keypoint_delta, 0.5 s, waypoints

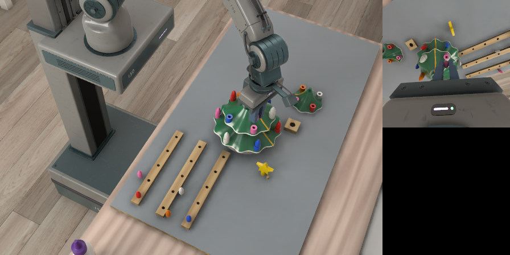R 169 974 737, 0 100 0, -73 0 -69, 13. Base. Camera 1155, 0 81 58, 100 0 0

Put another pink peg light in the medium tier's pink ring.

R499526499497500497504500503 B500500500
